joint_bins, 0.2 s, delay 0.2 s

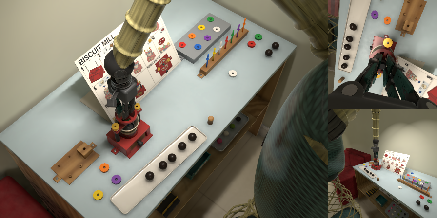R joints 131 -10 22 108 -26 -24 140, 677 33 993, 1 0 -100, 100 -8 1, 15. Torso joints 792. Base. Camera 146 552 2062, 33 -46 -83, -81 -58 0

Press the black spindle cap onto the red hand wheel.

128 128 128 128 128 128 128 0 128 128 128 128
